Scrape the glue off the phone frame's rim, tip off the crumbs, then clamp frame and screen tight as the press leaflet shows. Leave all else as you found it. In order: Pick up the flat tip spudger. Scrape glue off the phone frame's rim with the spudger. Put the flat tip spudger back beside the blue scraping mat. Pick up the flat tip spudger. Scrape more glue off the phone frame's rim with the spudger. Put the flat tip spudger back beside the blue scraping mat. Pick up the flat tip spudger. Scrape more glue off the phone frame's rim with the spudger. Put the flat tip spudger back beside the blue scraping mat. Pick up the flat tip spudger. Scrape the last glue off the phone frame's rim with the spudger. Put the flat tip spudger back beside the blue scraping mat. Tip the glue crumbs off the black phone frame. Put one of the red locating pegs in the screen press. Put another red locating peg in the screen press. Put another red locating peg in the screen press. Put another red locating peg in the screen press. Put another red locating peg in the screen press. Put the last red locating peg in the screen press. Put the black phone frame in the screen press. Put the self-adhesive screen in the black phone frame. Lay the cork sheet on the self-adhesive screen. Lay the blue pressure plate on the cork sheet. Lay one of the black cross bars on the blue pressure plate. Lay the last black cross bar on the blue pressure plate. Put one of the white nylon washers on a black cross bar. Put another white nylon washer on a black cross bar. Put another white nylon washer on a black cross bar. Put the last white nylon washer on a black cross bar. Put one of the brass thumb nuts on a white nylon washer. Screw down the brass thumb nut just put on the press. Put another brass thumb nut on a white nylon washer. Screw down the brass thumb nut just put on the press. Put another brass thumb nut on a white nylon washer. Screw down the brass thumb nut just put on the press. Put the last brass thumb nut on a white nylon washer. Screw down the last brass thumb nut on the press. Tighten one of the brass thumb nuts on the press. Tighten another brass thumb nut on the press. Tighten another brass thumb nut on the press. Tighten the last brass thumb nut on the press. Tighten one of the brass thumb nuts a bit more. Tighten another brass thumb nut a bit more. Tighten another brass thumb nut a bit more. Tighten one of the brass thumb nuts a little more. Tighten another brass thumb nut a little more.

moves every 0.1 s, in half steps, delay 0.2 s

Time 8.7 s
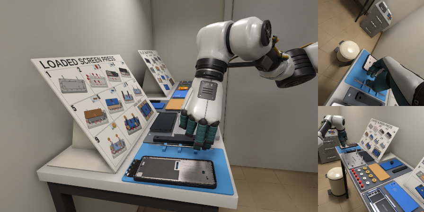C518 R522551333489596526472522407010t515534624i523560625m506560625r490540566l479539559e601519377

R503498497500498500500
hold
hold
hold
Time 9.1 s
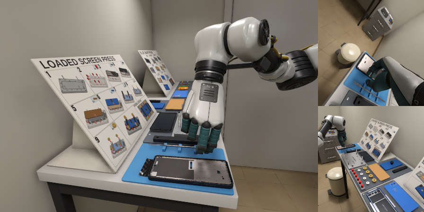C518 R522552331488596524477521405010t515534624i523560625m506560625r490540566l478539559e600520376

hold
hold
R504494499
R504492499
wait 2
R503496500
